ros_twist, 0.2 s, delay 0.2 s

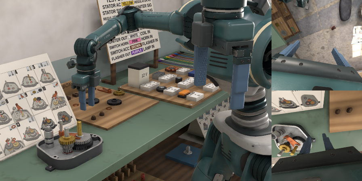R 430 -305 119, 0 0 -100, -76 -65 0, 38. L 363 447 417, 0 0 -100, 0 100 0, 110. Base. Camera 696 994 635, -31 -89 -33, -95 33 0

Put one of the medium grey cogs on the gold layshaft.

right_twist: {linear: {x: -0.126, y: -0.189, z: -0.043}, angular: {x: 0.00, y: 0.00, z: 0.00}}
right_gripper: {position: 0.038}
left_twist: {linear: {x: 0.000, y: 0.000, z: 0.000}, angular: {x: 0.00, y: 0.00, z: 0.00}}
left_gripper: {position: 0.110}
cmd_vel: {linear: {x: 0.000, y: 0.000}, angular: {z: 0.00}}
